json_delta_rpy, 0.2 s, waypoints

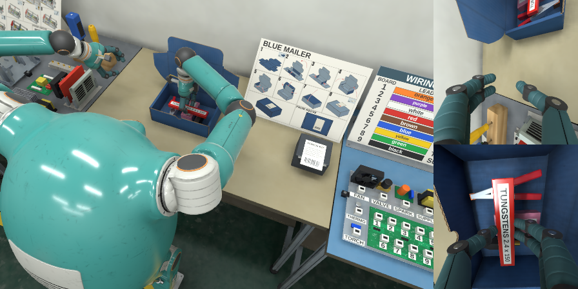R 505 2 858, -1 -1 -100, 100 2 -1, 25, tips 0 -21 145, 12 20 146, -12 20 146. L 483 277 985, 62 -25 -74, -77 0 -64, 34, tips 0 26 145, 12 -25 147, -12 -25 146. Base. Camera -243 -363 1734, 57 17 -80, 36 -93 5

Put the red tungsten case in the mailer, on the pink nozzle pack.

{"right": {"position": {"x": 0.3, "y": 0.1, "z": -6.7}, "rotation": {"roll": 0.0, "pitch": -0.2, "yaw": 0.1}, "grip": 0.08, "thumb": {"thumb_x": 0.0, "thumb_y": 14.7, "thumb_z": -5.1}, "index": {"index_x": 0.0, "index_y": -11.6, "index_z": -4.0}, "middle": {"middle_x": 0.0, "middle_y": -11.6, "middle_z": -4.0}}, "left": {"position": {"x": 0.1, "y": 0.2, "z": 0.1}, "rotation": {"roll": 0.0, "pitch": -0.1, "yaw": -0.1}, "thumb": {"thumb_x": 0.0, "thumb_y": 0.1, "thumb_z": 0.0}, "index": {"index_x": 0.0, "index_y": 0.1, "index_z": 0.1}, "middle": {"middle_x": 0.0, "middle_y": -0.2, "middle_z": -0.2}}, "base": {"forward": -0.1, "left": 0.0, "turn_left": 0.0}}
